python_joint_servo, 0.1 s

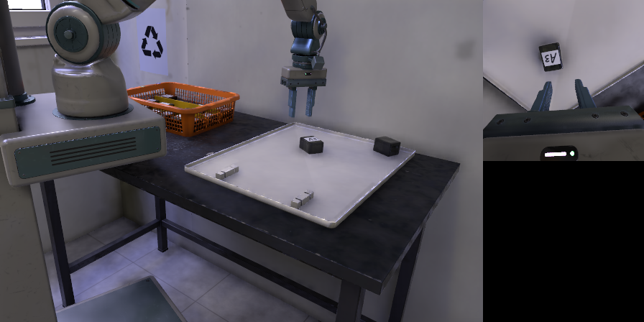R joints 40 47 39 101 -39 47 -54, 571 -112 104, 0 0 -100, -95 32 0, 39. Torso joints 522. Base. Camera -158 -853 379, 54 75 -38, 82 -58 3
arm.servo_j([0.697, 0.826, 0.673, 1.758, -0.684, 0.812, -0.936])
arm.gripper.move(0.039)
torso.move(0.522)
base.move(0.000, 0.000, 0.000)

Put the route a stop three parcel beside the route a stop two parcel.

arm.servo_j([0.738, 0.894, 0.661, 1.690, -0.715, 0.819, -1.064])
